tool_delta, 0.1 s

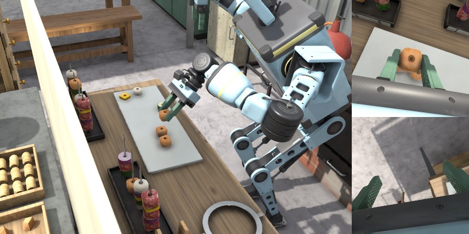R 108 612 1542, 0 100 0, 20 0 -98, 110. L -20 717 995, -63 71 -32, -46 -1 89, 36. Base. Camera 848, 1 59 81, 100 -2 0

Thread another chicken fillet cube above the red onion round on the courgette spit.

R500500500 L545472511498500502498 B500500500
